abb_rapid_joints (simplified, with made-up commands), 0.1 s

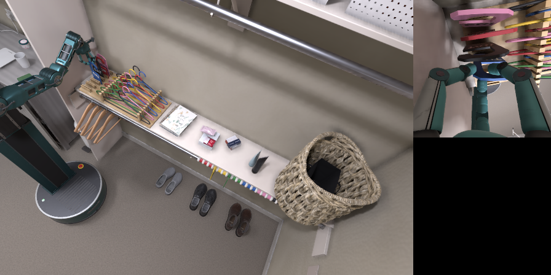R joints -102 66 54 20 -85 138, -73 628 1178, 10 13 -99, 82 -57 1, 21, tips 0 -20 152, 17 10 153, -14 8 152. Torso joints 777. Base. Camera 1165 -114 2320, -19 52 -83, 84 53 14
MoveAbsJ [-102.0,66.3,53.7,20.1,-84.7,138.0], v10, fine, tool0;
g_MoveTo 20.8;
Set_thumb [0.0,-20.1,152.3];
Set_index [17.0,9.8,152.6];
Set_middle [-14.1,8.1,152.3];
Set_torso [776.7];
Set_base [0.0,0.0,0.0];

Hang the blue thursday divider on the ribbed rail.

MoveAbsJ [-102.0,66.0,54.3,20.1,-84.9,138.1], v30, fine, tool0;
Set_thumb [0.0,-20.0,152.3];
Set_middle [-14.1,7.9,152.4];
Set_base [-0.2,0.0,0.0];
